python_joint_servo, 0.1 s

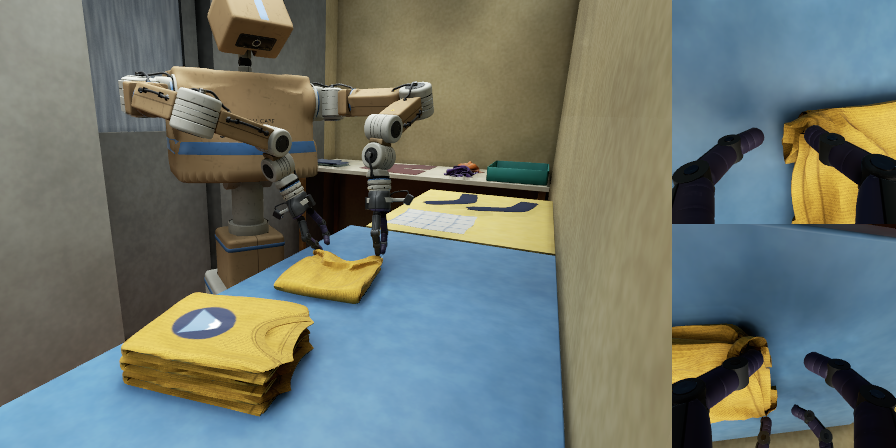R joints 85 -12 -109 98 -53 -32 64, 309 113 842, 28 42 -86, -64 75 15, 33, tips 0 -25 146, 0 24 146. L joints 96 32 -114 105 -60 -13 -68, 427 220 848, 23 -8 -97, 64 -74 21, 33, tips 0 25 146, 0 -24 147. Torso joints 498. Base. Camera 1227 -349 1169, -85 46 -26, 47 88 2
right.servo_j([1.483, -0.214, -1.897, 1.702, -0.927, -0.558, 1.115])
right.gripper.move(0.033)
right.move_thumb(0.000, -0.025, 0.146)
right.move_index(0.000, 0.024, 0.146)
left.servo_j([1.675, 0.564, -1.984, 1.835, -1.044, -0.226, -1.180])
left.gripper.move(0.033)
left.move_thumb(0.000, 0.025, 0.146)
left.move_index(0.000, -0.024, 0.147)
torso.move(0.498)
base.move(0.000, 0.000, 0.000)

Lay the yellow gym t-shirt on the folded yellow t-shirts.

right.servo_j([1.501, -0.210, -1.868, 1.711, -0.944, -0.524, 1.122])
right.gripper.move(0.034)
right.move_thumb(0.000, -0.026, 0.146)
left.servo_j([1.704, 0.543, -1.979, 1.832, -1.096, -0.188, -1.154])
left.move_thumb(0.000, 0.025, 0.147)
left.move_index(0.000, -0.025, 0.147)
